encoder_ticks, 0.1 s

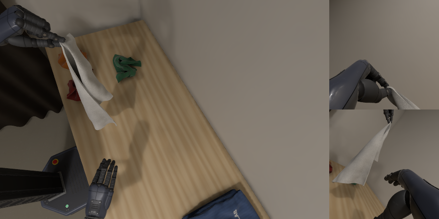R joints 89 85 -129 104 18 42 43, 409 -214 272, 41 58 -70, 41 58 71, 96, tips 15 -12 123, 21 106 124, 4 107 125, -13 107 121, -28 104 102. L joints -74 87 53 134 -30 -76 -61, 473 108 602, 81 -14 -57, -57 9 -82, 0, tips 16 -39 126, 16 -54 126, 7 -45 63, -10 -43 56, -22 -42 51. Torso joints 722. Base. Camera 537 -308 950, 27 32 -91, 88 -46 10
3064,3021,583,3227,2252,2522,2532,96,15,-12,123,21,106,124,4,107,125,-13,107,121,-28,104,102,1207,3037,2653,3569,1701,1186,1353,0,16,-39,126,16,-54,126,7,-45,63,-10,-43,56,-22,-42,51,722,0,0,2048

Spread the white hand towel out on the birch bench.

3066,3021,582,3224,2251,2527,2532,96,15,-12,123,21,106,124,4,107,125,-13,107,121,-28,104,102,1201,3034,2650,3569,1697,1191,1357,0,16,-55,120,19,-38,121,7,-45,63,-10,-43,56,-22,-42,51,722,0,0,2048
